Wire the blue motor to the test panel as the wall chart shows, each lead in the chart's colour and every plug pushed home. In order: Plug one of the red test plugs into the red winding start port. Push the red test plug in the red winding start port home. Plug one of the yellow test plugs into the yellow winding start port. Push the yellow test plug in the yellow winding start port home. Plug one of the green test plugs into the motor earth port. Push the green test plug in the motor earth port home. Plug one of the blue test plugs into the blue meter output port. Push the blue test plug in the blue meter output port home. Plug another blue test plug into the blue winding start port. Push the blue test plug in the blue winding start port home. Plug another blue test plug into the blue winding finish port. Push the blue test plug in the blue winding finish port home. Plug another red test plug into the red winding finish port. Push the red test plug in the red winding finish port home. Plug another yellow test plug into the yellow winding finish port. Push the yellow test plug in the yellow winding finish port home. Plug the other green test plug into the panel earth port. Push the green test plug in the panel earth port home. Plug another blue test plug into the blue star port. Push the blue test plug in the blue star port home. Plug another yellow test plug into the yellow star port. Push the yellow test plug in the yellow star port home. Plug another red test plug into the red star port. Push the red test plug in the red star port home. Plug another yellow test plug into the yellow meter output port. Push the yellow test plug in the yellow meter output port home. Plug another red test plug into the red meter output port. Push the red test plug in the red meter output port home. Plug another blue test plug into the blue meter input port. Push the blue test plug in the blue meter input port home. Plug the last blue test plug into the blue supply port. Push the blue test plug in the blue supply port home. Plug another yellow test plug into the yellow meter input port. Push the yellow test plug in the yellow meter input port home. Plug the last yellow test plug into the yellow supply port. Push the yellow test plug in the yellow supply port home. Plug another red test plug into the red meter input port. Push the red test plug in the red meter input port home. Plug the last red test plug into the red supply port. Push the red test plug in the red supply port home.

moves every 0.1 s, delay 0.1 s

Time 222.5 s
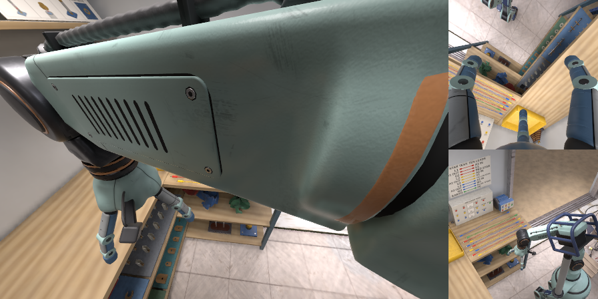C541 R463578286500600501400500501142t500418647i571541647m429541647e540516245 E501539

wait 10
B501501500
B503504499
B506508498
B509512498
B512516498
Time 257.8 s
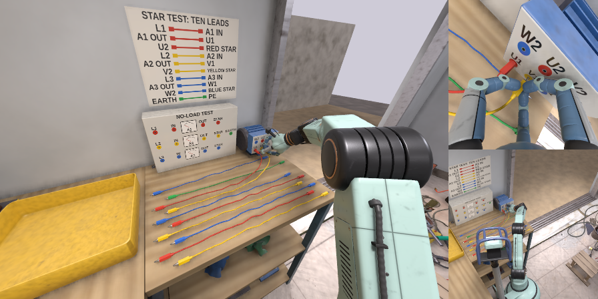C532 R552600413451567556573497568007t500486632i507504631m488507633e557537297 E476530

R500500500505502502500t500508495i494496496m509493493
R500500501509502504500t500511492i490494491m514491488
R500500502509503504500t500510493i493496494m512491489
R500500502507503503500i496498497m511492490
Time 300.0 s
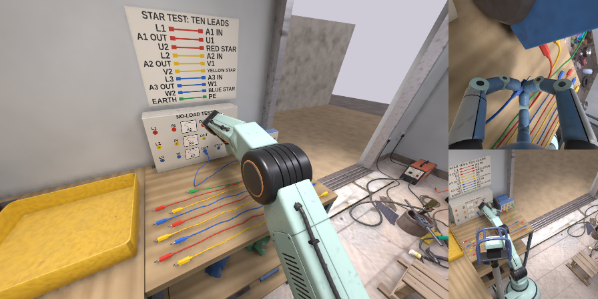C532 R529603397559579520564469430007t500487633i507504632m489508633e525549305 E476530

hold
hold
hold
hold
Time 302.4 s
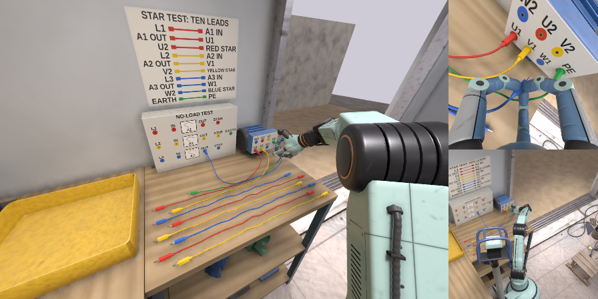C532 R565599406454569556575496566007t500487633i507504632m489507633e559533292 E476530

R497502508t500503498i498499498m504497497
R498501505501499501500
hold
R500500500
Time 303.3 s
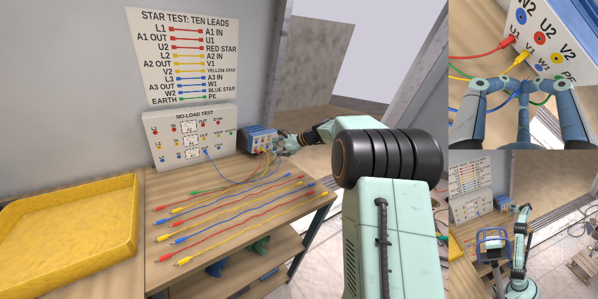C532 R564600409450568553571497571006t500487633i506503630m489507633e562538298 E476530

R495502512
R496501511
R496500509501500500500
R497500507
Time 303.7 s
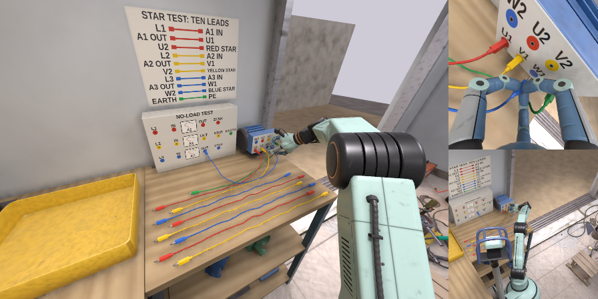C532 R562601414449568553570496571006t500487633i506503630m489508633e563541301 E476530

R498501505
R499500503
hold
Rt500504498i499499500m505496497
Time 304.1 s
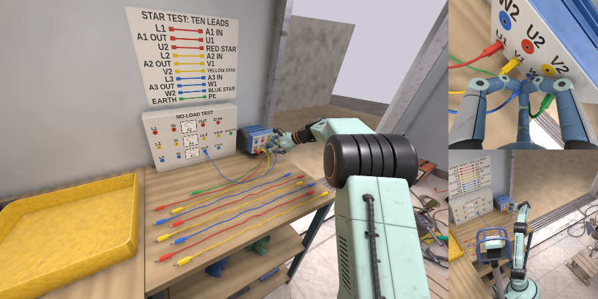C532 R561601416449567554570496571006t500487633i506503630m489507633e563542303 E476530

Ri498499500
R499500500501500501500t500506497i497498499m507495495
R499500501503501502500t500509494i493496495m511493491
R500499501505502502500t500511493i491495493m513492489
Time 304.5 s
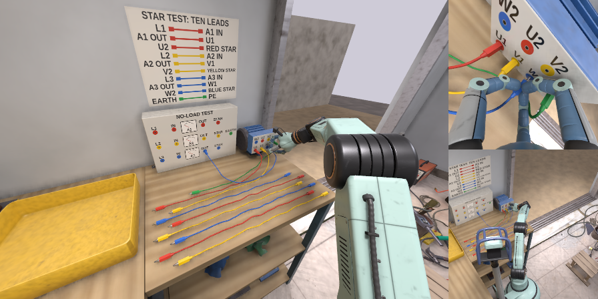C532 R561601416449567554570496571006t500487633i505503630m489507634e563542303 E476530

R500498501506503502500t500512492i490495493m515491488
R500498502506503503500t500512491m516490487
R499499504i493496495
R499499505t500513491
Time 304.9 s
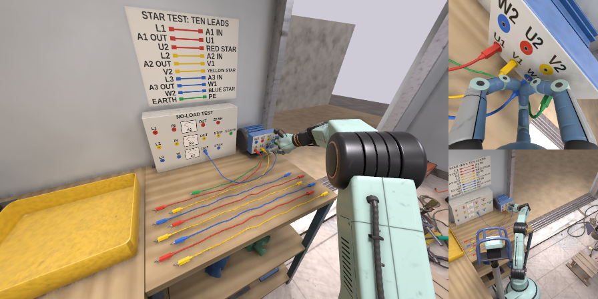C532 R561600417449561561573493568003t500487634i501501627m488507634e562540301 E476530

Ri494496496
hold
hold
R499499502
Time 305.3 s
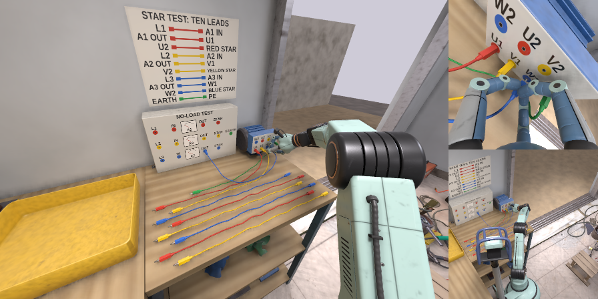C532 R561601417449560562573493568003t500487634i498499624m489508634e562540301 E476530

Rt500514490i497498499m517489486
hold
hold
R500498501503501501500
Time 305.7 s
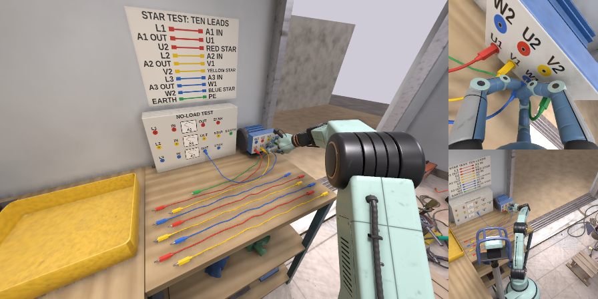C532 R561601418449560562573493568004t500488634i497498623m490508635e562540301 E476530

R500498501505502502500
R499498502506502503500
R499498503506502502500
R499498504504502501500
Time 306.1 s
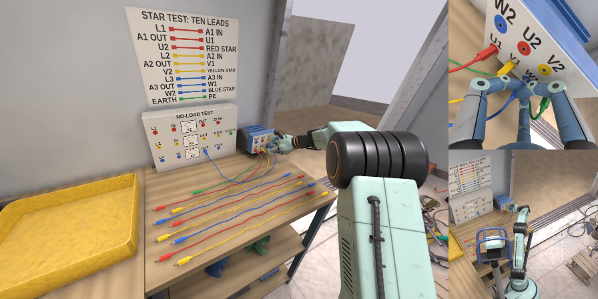C532 R561601418449555566575491566004t500487634i497498623m489508635e562539300 E476530

R498498505
hold
hold
hold
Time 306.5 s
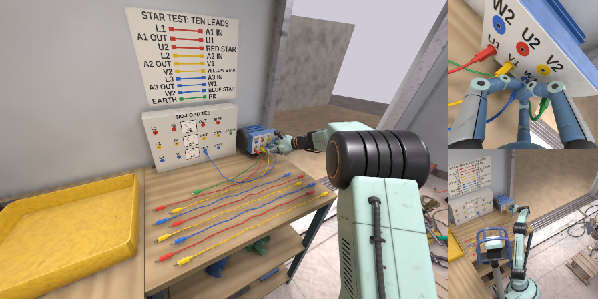C532 R560600418449553568576490565005t500487635i495498622m489508635e561539300 E476530

hold
R499498503t500513490i501500503m516489486
R499498502t500506494i508504507m508494492
R500498501500500500500t500498497i517509510m499499496
R500499499499500500500t500495498i519511511m496501498
R502501494496498499500t500495499i518510508m495501498
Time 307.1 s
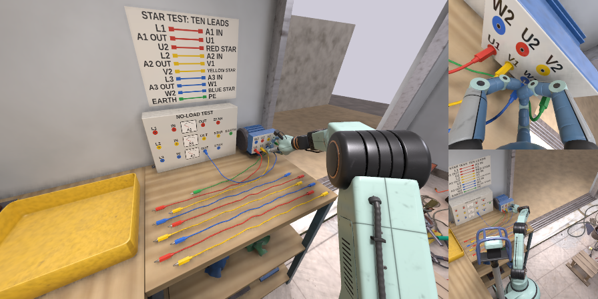C532 R561600418449553568575490565003t500487634i501501626m489508634e561539300 E476530

R504502490494497497500t500496500i511506504m495502500
R504502490493496496500i507504502m498501500
R503502491493497497500t500499500i501500500
R502502495496498498500t500501500i498499499
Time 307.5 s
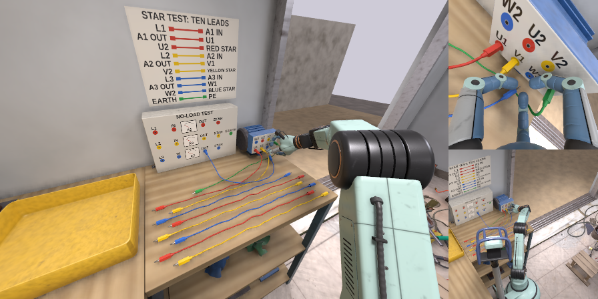C532 R562601415449560562573492568022t500482632i517510633m484509632e562539299 E476530

Rm501500500
Ri498499500
R500500500499500500500
hold
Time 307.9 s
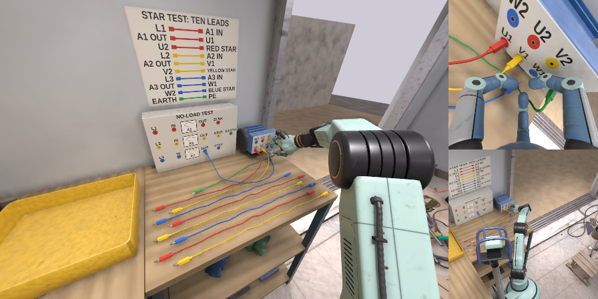C532 R562601413449563559571493570020t500482632i516509632m485509632e562539299 E476530

hold
Rt500504500i495497500m504497500
hold
Rt500504500
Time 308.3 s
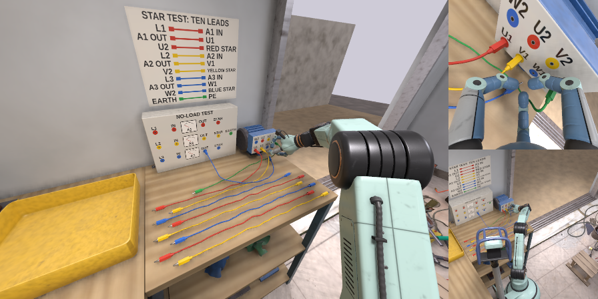C532 R562601413449563558571494570015t500484632i513508633m486508632e562539299 E476530

Rt500504500i495497499m504498500
Rt500504500i495497499m504498500
Rt500504500i495497500m504498500
Rt500504500i496498500m504498500
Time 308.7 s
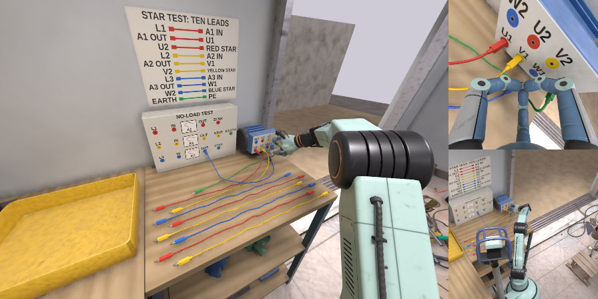C532 R562601413449563558571494570004t500489632i508504632m491505632e562539299 E476530

Rt500505500i496498500m504498500
Rt500505500m504497500
R499500502t500502499i497498498m503498498
R498500504t500503498i495497497m505497497
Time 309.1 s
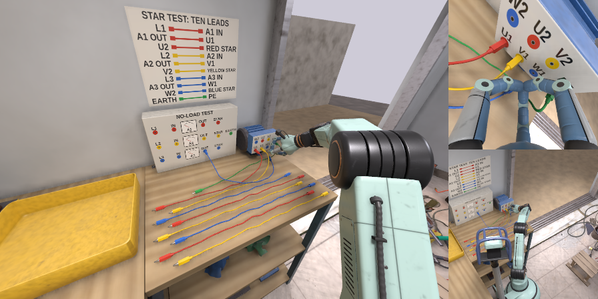C532 R562601413449563558571494570000t500493634i506504634m493504634e562539299 E476530

R497500506t500503497i494496496
R497500506
R497500506
R498499505t500507496i490495493m509495493
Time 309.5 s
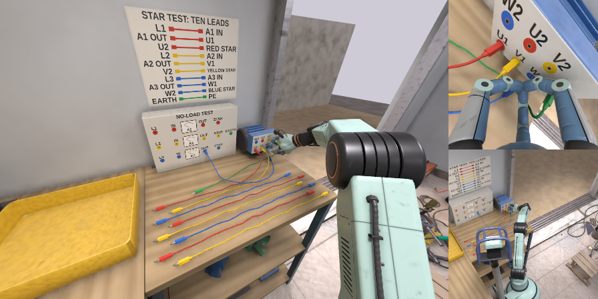C532 R561601416449563558571494570000t500492633i506503634m493504634e562540301 E476530

Rt500510493i486492489m513493489
Rt500511492i485492487m515492488
hold
hold
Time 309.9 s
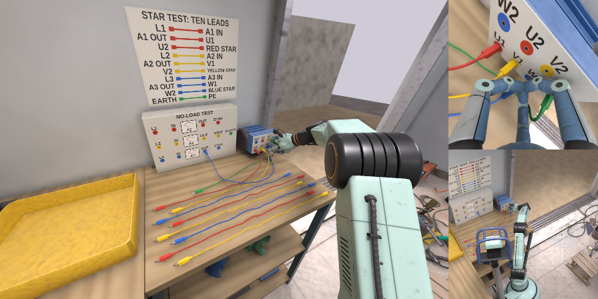C532 R561601417449563558571494570000t500494633i505503633m494503633e562541302 E476530

Rt500508494i488493489m512494490
R500500499t500500497i497498495m504498495
Rt500492500i507503498m494504498
R501500498t500489501i510506500m491506500
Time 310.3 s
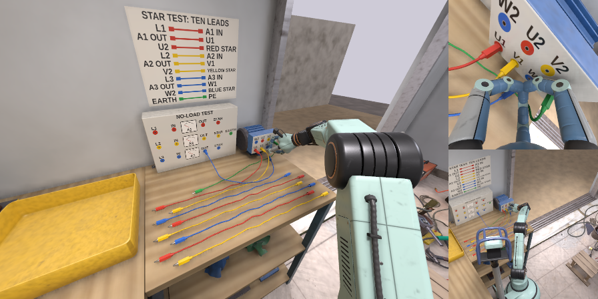C532 R561601417449563558571494570000t500492632i506503633m494503632e562541301 E476530

R502501496
R503501494t500495500i506504501
R503501493
R502501493
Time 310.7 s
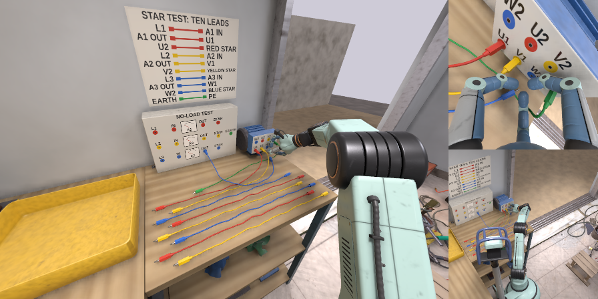C532 R562602415449563558571494570018t500483633i515509633m485509633e562540300 E476530

R501501496
hold
hold
hold
R502493496500502498500
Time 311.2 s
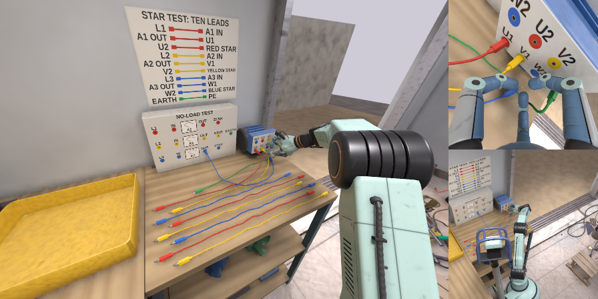C532 R562602413449563558571494570019t500482632i515509633m485509633e562539299 E476530

R504486492500504496500
R506477486499508493500
R508475482498512489500
R508484482497516485500
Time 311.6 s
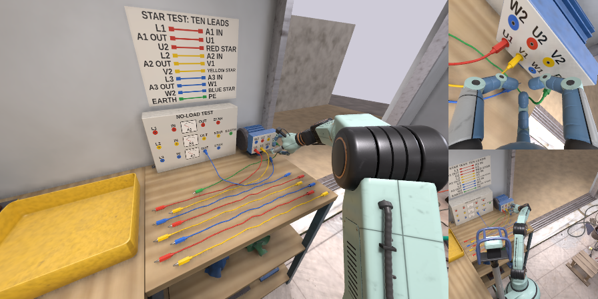C532 R564597410456566561575490565019t500482632i515509633m485509633e559534293 E476530

R507499486495519484500
R504515494495518485500
R501525500495516487500
R498525503496511491500
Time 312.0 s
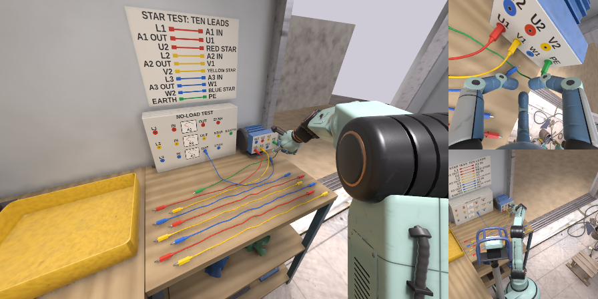C532 R568595404488576564586475545019t500482632i515509633m485509633e552527283 E476530

R498519504498507494500
R499510502
hold
R500501500
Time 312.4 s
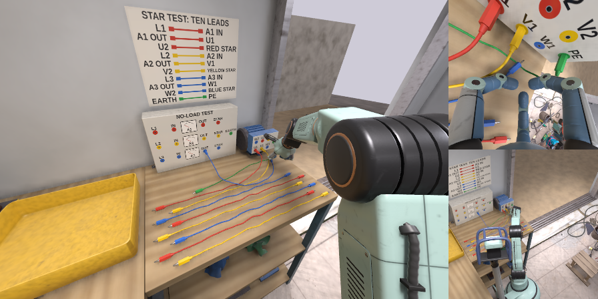C532 R568603405503578562588468536019t500482632i515509633m485509633e549528285 E476530

hold
hold
hold
R497505504
